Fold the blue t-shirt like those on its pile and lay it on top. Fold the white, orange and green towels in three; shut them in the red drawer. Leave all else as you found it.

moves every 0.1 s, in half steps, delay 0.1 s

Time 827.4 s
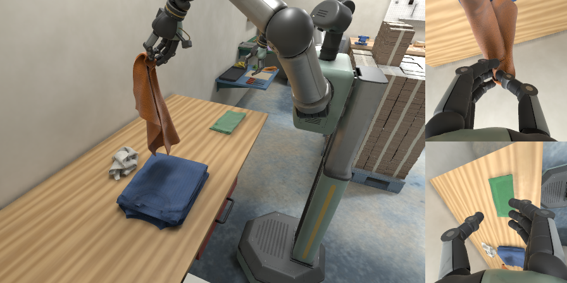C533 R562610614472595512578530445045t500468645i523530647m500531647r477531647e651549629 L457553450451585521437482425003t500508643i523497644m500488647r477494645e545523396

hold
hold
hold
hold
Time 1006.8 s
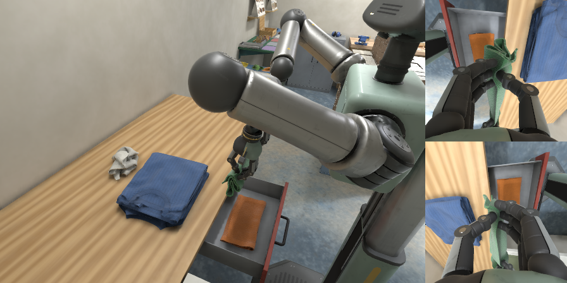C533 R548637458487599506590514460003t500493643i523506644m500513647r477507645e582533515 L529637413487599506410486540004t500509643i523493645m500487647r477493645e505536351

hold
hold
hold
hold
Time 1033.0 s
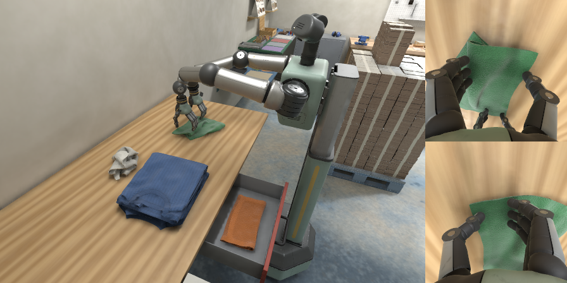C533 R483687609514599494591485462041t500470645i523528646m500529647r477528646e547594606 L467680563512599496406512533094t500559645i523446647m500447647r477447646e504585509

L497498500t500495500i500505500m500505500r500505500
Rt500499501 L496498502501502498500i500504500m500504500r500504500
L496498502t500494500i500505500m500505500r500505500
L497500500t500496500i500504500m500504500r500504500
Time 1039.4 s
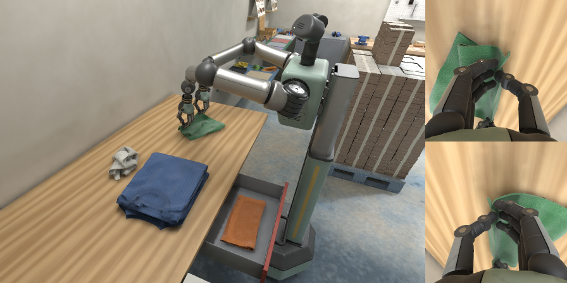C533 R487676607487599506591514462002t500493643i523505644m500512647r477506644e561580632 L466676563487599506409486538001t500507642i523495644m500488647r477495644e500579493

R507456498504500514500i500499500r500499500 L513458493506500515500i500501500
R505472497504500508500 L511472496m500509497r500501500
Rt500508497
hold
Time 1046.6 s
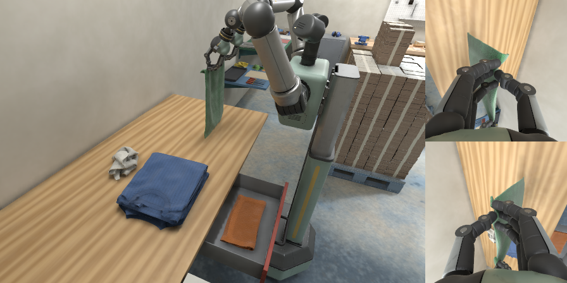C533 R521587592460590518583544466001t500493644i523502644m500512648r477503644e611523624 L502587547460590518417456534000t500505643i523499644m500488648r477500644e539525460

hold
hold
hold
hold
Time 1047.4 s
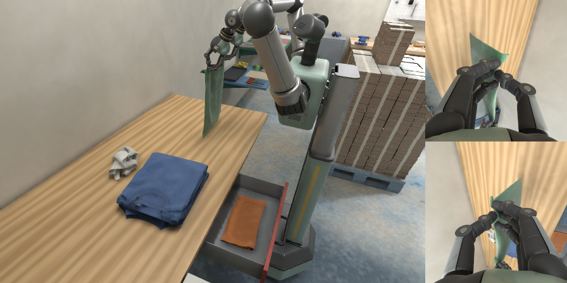C533 R522587592460590517583543466001t500493644i523502644m500512648r477503644e611523624 L502587547460590517417457534000t500505643i523499644m500488648r477500644e539525460

R550496479496500492500 L552498477496500492500
R550498479496500492500 L552498477496500492500e524490486
R549500480495500491500 L547500479495500491500e534484486
R547500479496500489500 L546500481496500489500e524490489
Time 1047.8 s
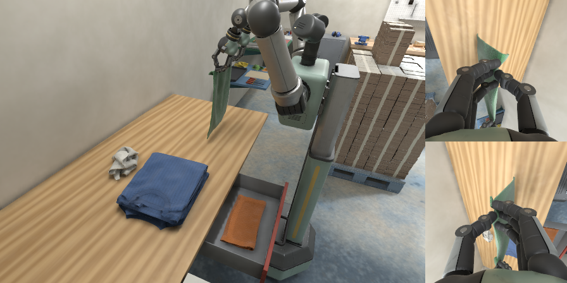C533 R532587587466593515586537465001t500493644i523502644m500512648r477503644e615523624 L513587542466593515414463536000t500505643i523499644m500488648r477500644e542524457

R546502481496500489500 L546502481496500489500
R546504481496502489500 L546502478496500489500
R547504479496500489500 L547504479496500489500
R547506479495500491500e513500503 L547506479495500491500
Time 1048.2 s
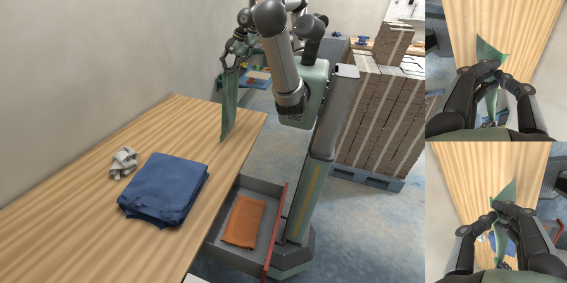C533 R542588583474596512588529464001t500493644i523502644m500512648r477503644e617523625 L523588538474596512412471537000t500505643i523499644m500487648r477500644e546523454

R547510479495500491500 L549508480495500491500
R541514484495500491500 L542514482495500491500
R512534494498500493500m500489496 L512534494498500493500
R480554509 L480554509
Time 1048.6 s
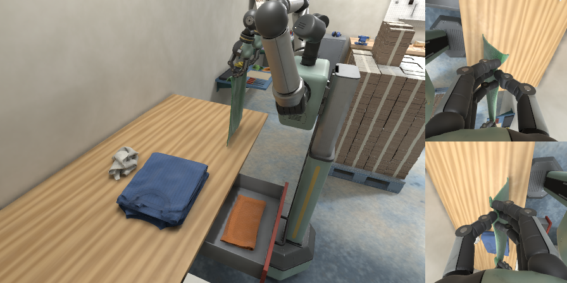C533 R551591579480598508590522463001t500493644i523502644m500512648r477503644e620523627 L532591534480598509410478538000t500505643i523499644m500487648r477500644e546524452

R459560516 L461562517e464514520
R454558519 L457558519
R458554520500500503500 L458554518
R459552519e465516508 L459552519502500504500
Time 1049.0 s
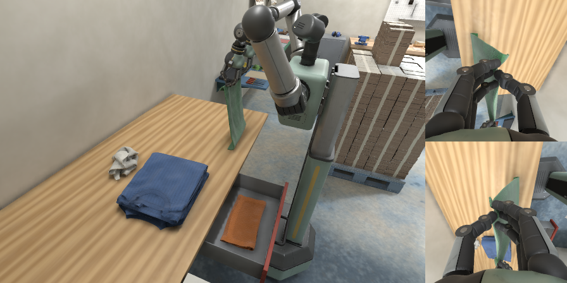C533 R542604583481598509590521463001t500493644i523502644m500512648r477503644e611527630 L523604538481598508410479537000t500505643i523499644m500487648r477500644e538527455

R457550519502500504500 L458548520
R454548519502500504500 L454548519502500504500
R451548523502500504500 L450550521502500504500
R451548523502500504500 L450548521
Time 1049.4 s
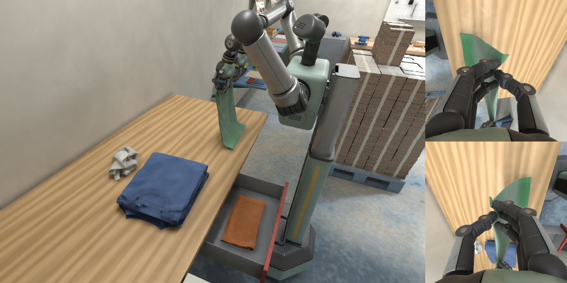C533 R532615587479597509590523463001t500493644i523502644m500512648r477503644e602531631 L512615542479597509410477537000t500505643i523499644m500487648r477500644e530531461

R453548521 L453548521502500504500
R453546521502500504500 L453546521
R453546521 L453546521502500504500
R453546521502500504500e463524498 L454546522
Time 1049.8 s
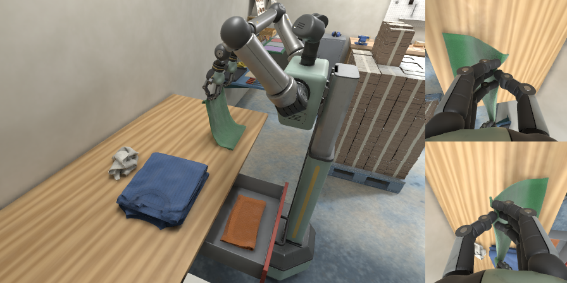C533 R520627593477597511589525463001t500493644i523502644m500512648r477503644e593536632 L501626547477597510410475537000t500505643i523499644m500487648r477500644e523536468

R451548520e463524498 L453548521503500502500
R453546521500500503500e462528500 L453546521
R453546521e462532500 L453546521
R453548521500500503500e461534497 L453548521500500503500
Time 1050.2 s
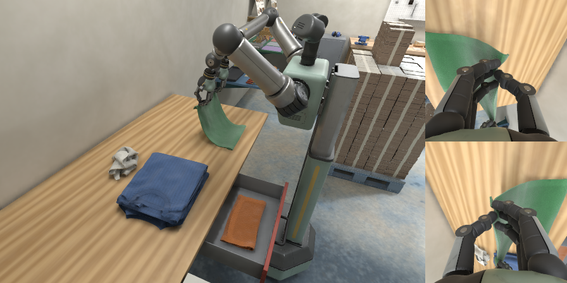C533 R509637597476596511589527463001t500493644i523502644m500512648r477503644e584542631 L489637552476596511411473537000t500505643i523499644m500487648r477500644e516542474

R453550521e460534496 L453548524
R453550521e459536493 L453550521502500501500
R453550521 L453550521
R451550520 L454550519
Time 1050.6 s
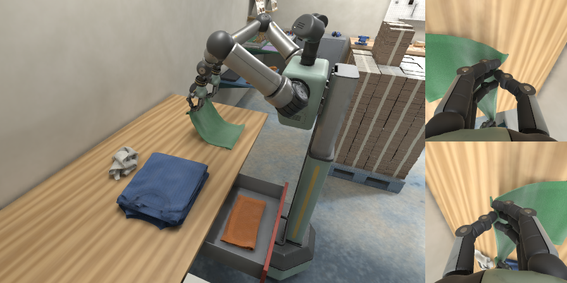C533 R498649602475596511589527463001t500493644i523502644m500512648r477503644e576549630 L478649557475596511411473537000t500505643i523499644m500487648r477500644e511549481

R453548521500500500500 L453548521500500500500
R454550519498498499500e459552493 L453550521
R454550519498500499500e460562496 L454550522501500498500e478552537
R455552521498500499500 L454550522500500497500e475564534
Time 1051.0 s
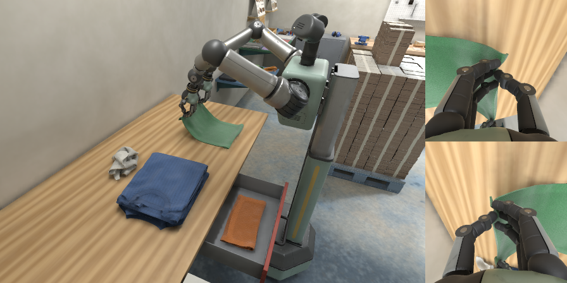C533 R486660607476597510589526463001t500493644i523502644m500512648r477503644e568558629 L467660562476596510411474537000t500505643i523499644m500487648r477500644e507558489

R453550521500500497500 L455550521e478568537
R454548519500500497500e459568480 L455550521500500497500
R455550518498500496500 L454550519498500496500
R458548520497500495500 L455546521498500496500e496566550
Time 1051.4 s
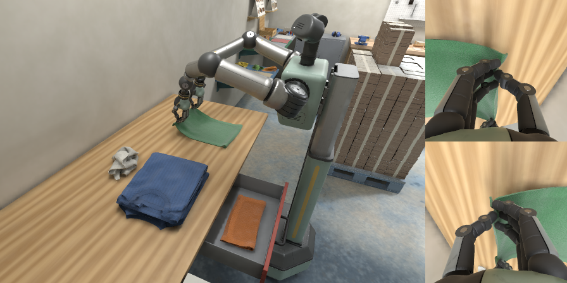C533 R477670611478597510590524463001t500493644i523502644m500512648r477503644e559571626 L458671566479597510410477537000t500505643i523499644m500487648r477500644e503571496

R474526513 L476528514e496550530
R494506501e491522493 L496506502500500500500e498522512
hold
R506494499
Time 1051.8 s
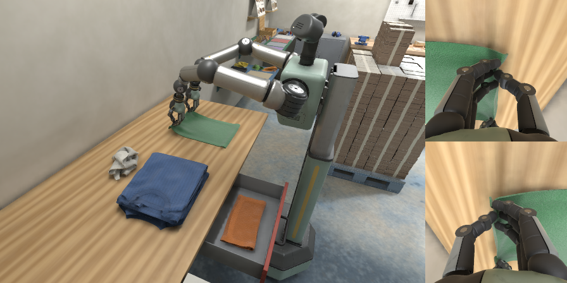C533 R470678614481598508591521463001t500493644i523502644m500512648r477503644e554580622 L451677569481598508410479537000t500505643i523499644m500487648r477500644e502580503

L503498500
hold
R500502500 L500502500
R500500500 L498500499
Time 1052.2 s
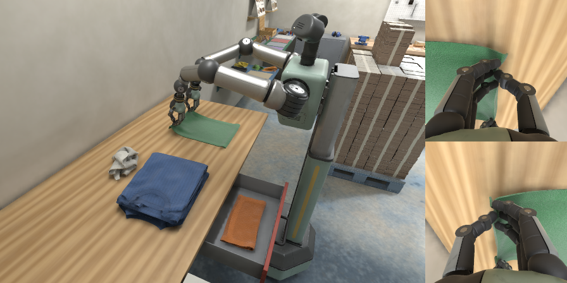C533 R471677614481598508590521463001t500493644i523502644m500512648r477503644e554580622 L451677569481598508410479537000t500505643i523499644m500487648r477500644e502580503

R502498501
hold
hold
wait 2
B501500500
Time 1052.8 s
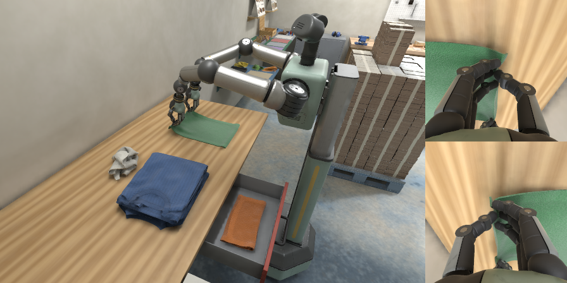C533 R470677614481598508590521463001t500493644i523502644m500512648r477503644e554580622 L451677569481598508410479537000t500505643i523499644m500487648r477500644e502580503

B506500500
B517500500
B527500500
B533500500
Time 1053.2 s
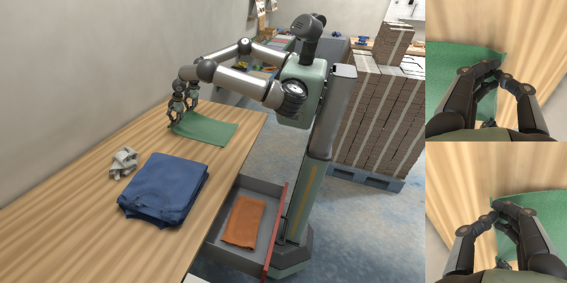C533 R467676616480598508590522463001t500493644i523502644m500512648r477503644e551580623 L447677570480598509410478537000t500505643i523499644m500487648r477500644e499580504

B532500501
B526500501
L511492496500500500500 B514500500
hold
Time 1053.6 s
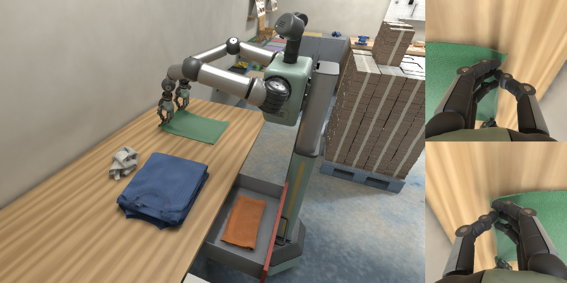C533 R453679622481598508591520463001t500493644i523502644m500512648r477503644e539580628 L434679576481598508409480537000t500505643i523499644m500487648r477500644e487580509

hold
L504496498
L497502500
R496506502
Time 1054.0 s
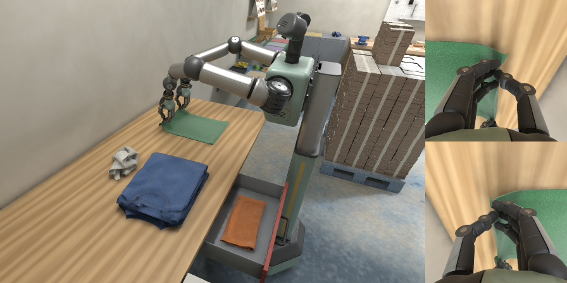C533 R455677621480598508590521463001t500493644i523502644m500512648r477503644e538580629 L436677575481598508410479537000t500505643i523499644m500487648r477500644e486580510

hold
hold
hold
hold
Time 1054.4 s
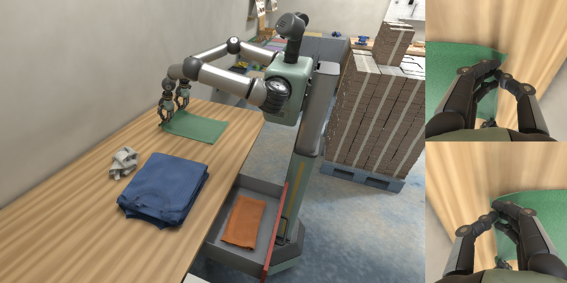C533 R454678621481598508591521463001t500493644i523502644m500512648r477503644e538580629 L435678576481598508409479537000t500505643i523499644m500487648r477500644e486580510

hold
hold
hold
hold
